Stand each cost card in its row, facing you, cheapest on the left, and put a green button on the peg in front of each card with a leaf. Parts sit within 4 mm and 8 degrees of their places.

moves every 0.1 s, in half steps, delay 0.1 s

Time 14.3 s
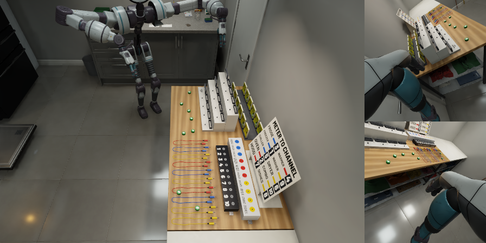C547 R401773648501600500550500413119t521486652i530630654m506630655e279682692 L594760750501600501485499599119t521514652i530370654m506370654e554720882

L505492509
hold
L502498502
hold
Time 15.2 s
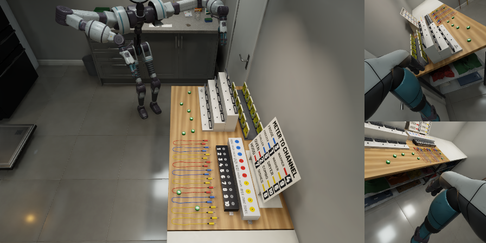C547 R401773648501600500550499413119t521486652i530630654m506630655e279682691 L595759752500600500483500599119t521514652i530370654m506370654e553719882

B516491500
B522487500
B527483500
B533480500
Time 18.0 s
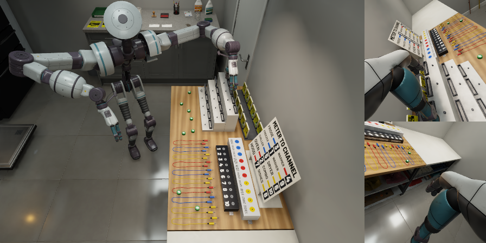C547 R398774479501600500551500414119t521486652i530630654m506630655e276682522 L592759584500600500483500598119t521514652i530370654m506370654e549719715

B530481500
B525485500
B519489500
B513492500
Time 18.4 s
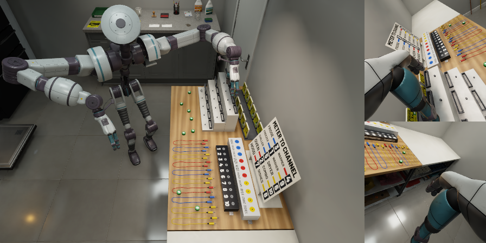C547 R398774466501600500551500414119t521486652i530630654m506630655e276682510 L591759571500600500483500598119t521514652i530370654m506370654e549719702

B507496500
hold
hold
hold
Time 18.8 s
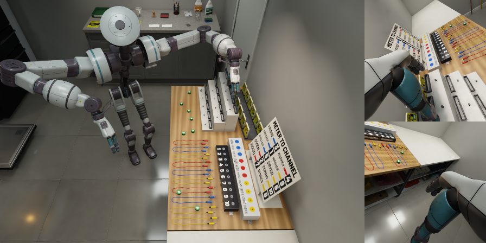C547 R398774465501600500551500414119t521486652i530630654m506630655e276682508 L592759570500600500483500598119t521514652i530370654m506370654e549719700

hold
hold
hold
hold
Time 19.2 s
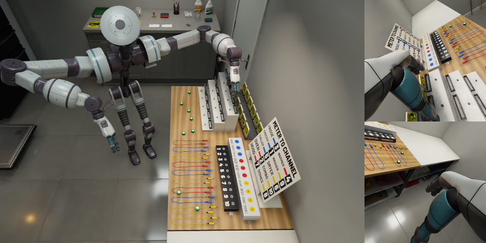C547 R398774465501600500551500414119t521486652i530630654m506630655e276682508 L592759570500600500483500598119t521514652i530370654m506370654e549719701

hold
hold
Lm500501500
Li497500500m500518500
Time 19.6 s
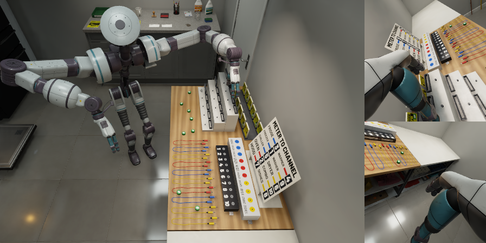C547 R398773465501600500551499414119t521486652i530630654m506630655e276682508 L592759570500600500483500598119t521514652i530370654m506370654e549719700

Li494500500m500550485
Li493500499m502567457
Li494500499m503555442
Lm503527454
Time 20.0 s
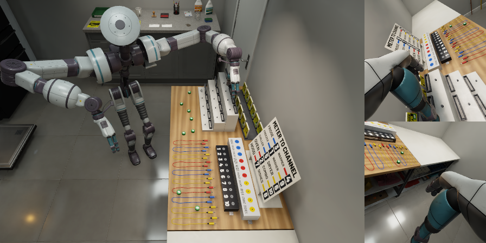C547 R398774465501600500551500414119t521486652i530630654m506630655e276682508 L592759570500600500483500598089t521514652i523371653m507438616e549719700

Li499500500
Lm500502493
hold
Lm500500499
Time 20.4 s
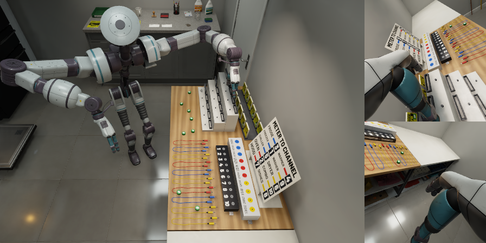C547 R398774465501600500551500414119t521486652i530630654m506630655e276682508 L592759570500600500483500598085t521514652i522371653m508446593e549719700

hold
L513508492t500497501i500510502
L535524476499502496500t500493502i500513502
L557542461501504494500t500490501i500515501
L571552450501506492500t500489501i500512500
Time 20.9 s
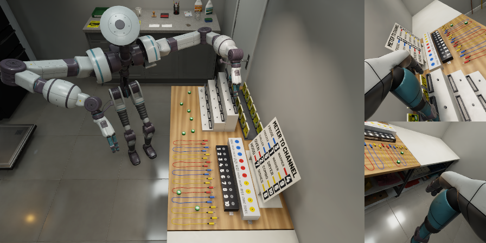C547 R398773465501600500551499414119t521486652i530630654m506630655e276682508 L597763566502600500484500599073t522508654i522384655m509446593e552724695

L579556445501506492500t500489500i500510500
L580556445500504490500t500490500i500505500
L579556447500504490500t500490500i500503500
L579554447500504490500t500498500i500505500
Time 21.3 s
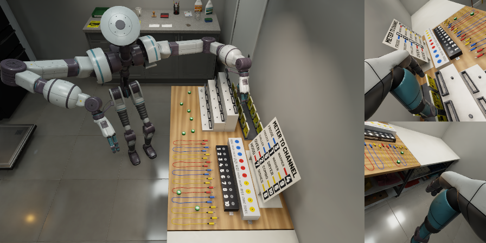C547 R398773465501600500551499414119t521486652i530630654m506630655e276682508 L615775554508600500488501599054t522493654i522393655m509446593e558737680

L579556447500506490500t500488500i501516499m500500497
L579556445500506488500t500500499i499500500m500500501e515544417
L579556445500506488500t499498499m500500501
L579556445500504488500
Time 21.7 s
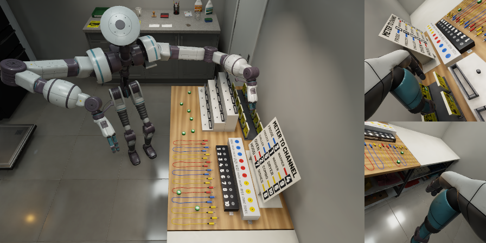C547 R398773465500600500551500414119t521486652i530630654m506630655e276682508 L629785544513599500492501600048t522490653i521397655m509446593e561747663

L579558447500504490500i500497500
L579556447500504490500
L575552450500504490500
L566546455500504490500
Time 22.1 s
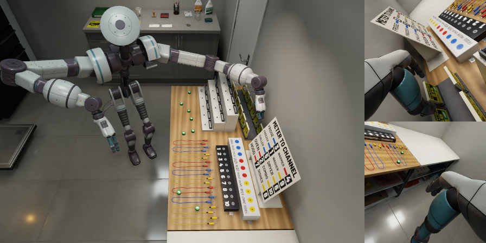C547 R398773465500600500551500414119t521486652i530630654m506630655e276682508 L645796534517598499495502600050t521490653i521394655m509446593e561754642

L546532469500502490500t501500500
L522514484
hold
L500498502500500498500
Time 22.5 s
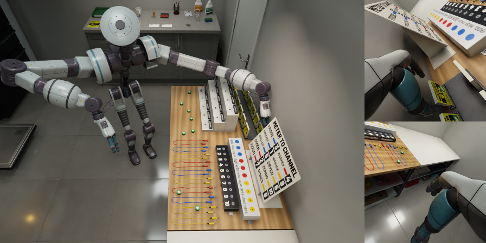C547 R398773465501600500551500414119t521486652i530630654m506630655e276682508 L651800529521598499496502600050t522490653i521394655m509446593e561755633

L500500502
hold
hold
hold
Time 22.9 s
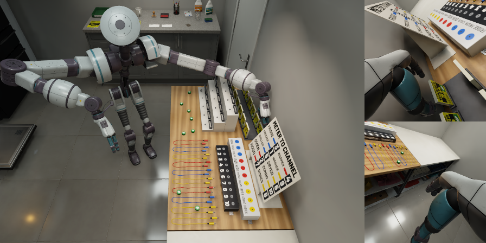C547 R398774465501600500551500414119t521486652i530630654m506630655e276682508 L651800529521598499496502600050t522490653i521394655m509446593e561755633

L502524500
L502548500
L502550498
L502528498
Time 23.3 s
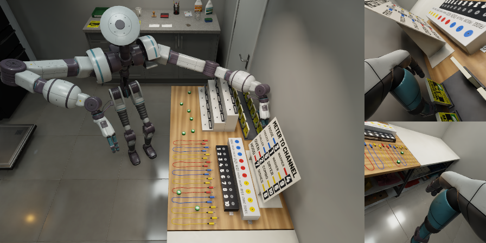C547 R398774465501600500551500414119t521486652i530630654m506630655e276682508 L651807529521598499496502600050t522490653i521394655m509446593e560758632

L502508500
hold
hold
hold
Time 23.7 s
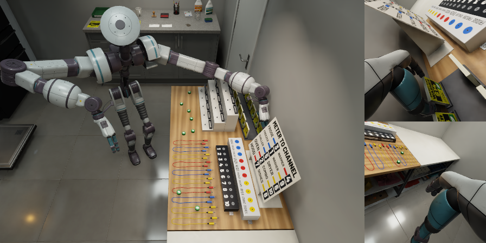C547 R398773465501600500551500414119t521486652i530630654m506630655e276682508 L651808529522598499496502600050t522491653i521394655m509446593e560758631

hold
Lt500495500i500503500
Lt500493500i500505500
hold
Lt500499500i500501500
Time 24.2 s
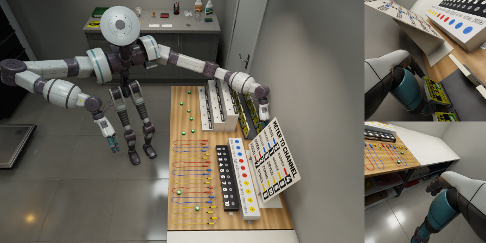C547 R398773465501600500551500414119t521486652i530630654m506630655e276682508 L651808529522598499496502600046t522488653i521396655m509446593e560758631

Lt500492500i501508500m500500498
Lt500485499i501515499m500501496
Lt501480498i502520498
Lm500500496
Lt501479498i502520498m500500496
Lm500500496
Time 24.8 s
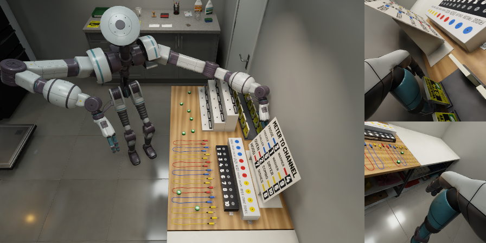C547 R398774465501600500551500414119t521486652i530630654m506630655e276682508 L651808529522598499496502600044t522486653i521398654m509446588e560758631

Lm500500496
hold
Lm500500496
hold
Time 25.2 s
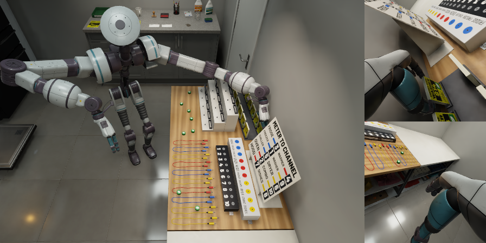C547 R398773465501600500551500414119t521486652i530630654m506630655e276682508 L651808529522598499496502600044t521486653i521398654m509446584e560758631

L498482500m500500496e505486503
L498452500e509474507
L500416500
L498394500m500498499
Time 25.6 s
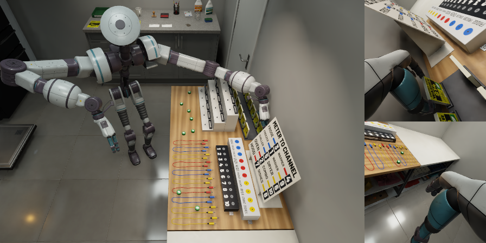C547 R398773465501600500551500414119t521486652i530630654m506630655e276682508 L651802529522598499496502600044t521486653i521398654m509446580e561754633

L495382505
L488382516
L477396534
L464406552
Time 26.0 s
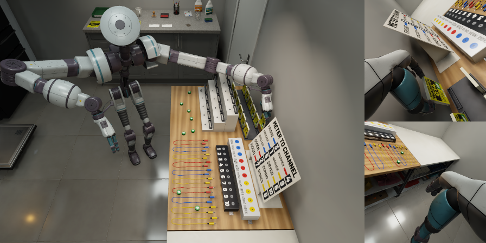C547 R398774465501600500551500414119t521486652i530630654m506630655e276682508 L650780531522598499496502600045t521486653i521398654m509444579e563747637

L450428571500502502500e501474599
L440446584e496474618
L435464591e488470631
L432476596e480470635
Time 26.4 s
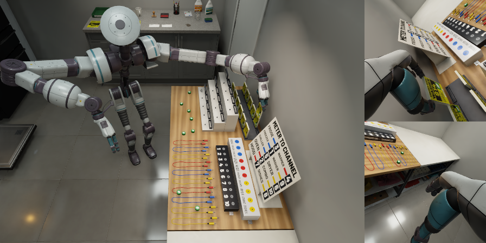C547 R398773465501600500551500414119t521486652i530630654m506630655e276682508 L640766545522597499497502600045t521486653i521398654m509444579e562742660

L432480596500502502500e474458632
L432480596
L432478594
L430480596
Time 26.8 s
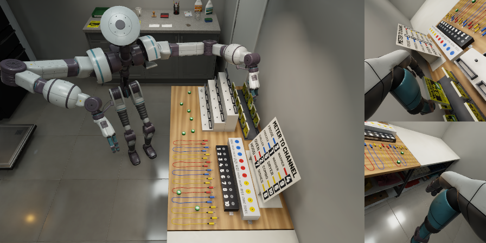C547 R398773465501600500551500414119t521486652i530630654m506630655e276682508 L626762564523597499497502600045t521486653i521398654m509444579e556731686

L430480596
L432480596
L432478594499502504500e428408598
L432480596
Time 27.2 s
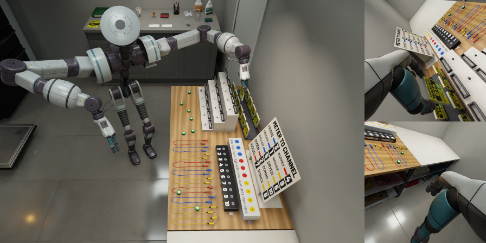C547 R398773465501600500551500414119t521486652i530630654m506630655e276682508 L611757585523597499498502600045t521486653i521398654m509444579e543711708

L432480596
L432480596500502502500
L432480596
L432480596
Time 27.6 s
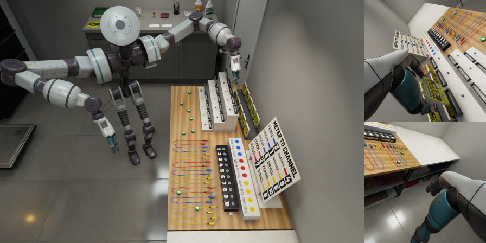C547 R398774465501600500551500414119t521486652i530630654m506630655e276682508 L598753604523597498499502600045t521486653i521398654m509444579e526697725

L434488595
L434502593
L442526584500502502500
L454552568
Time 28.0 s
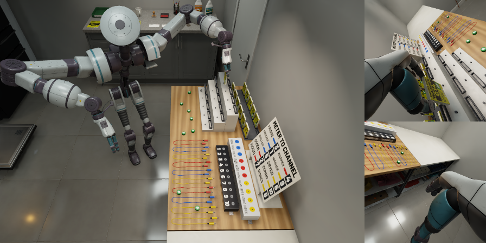C547 R398774465501600500551500414119t521486652i530630654m506630655e276682508 L586753621523597498499502600045t521486653i521398654m509444579e507692739

L471576545
L485588523
L495590509
L498584502
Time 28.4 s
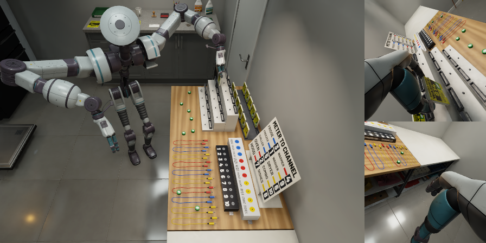C547 R398773465501600500551499414119t521486652i530630654m506630655e276682508 L581768629522598498500502600045t521486653i521398654m509444579e503694742

L498562502
L498530502
hold
hold
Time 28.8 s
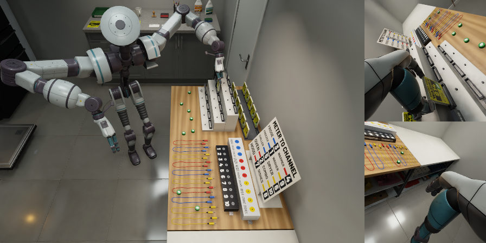C547 R398773465501600500551499414119t521486652i530630654m506630655e276682508 L580778629522598498500502600045t521486653i521398654m509444579e504696741

hold
L500508500500500502500
L500514500498498502500
L500522500
